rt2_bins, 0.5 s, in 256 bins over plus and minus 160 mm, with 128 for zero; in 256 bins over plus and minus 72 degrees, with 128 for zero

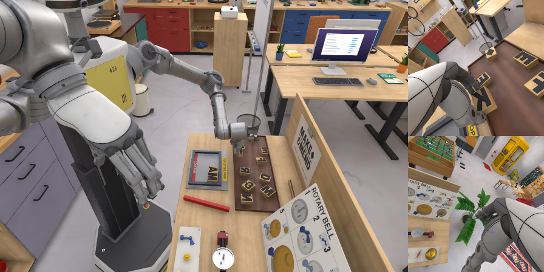R 597 -314 1484, 0 0 -100, 100 0 0, 104, tips 9 -10 133, 25 112 135, 7 113 135, -11 113 131. L 490 418 927, 0 0 -100, 47 -88 0, 46, tips 13 -19 134, 25 -81 135, 7 -81 135, -11 -45 63. Base. Camera 852 -476 1776, -42 66 -62, 84 54 0

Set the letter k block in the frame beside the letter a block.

0 128 128 128 128 128 128 0 128 128 128 128 128 128 128 128 128 128 128 128 103 91 136 128 128 65 178 128 128 128 128 128 128 128 128 128 128 127 126 128 128 128
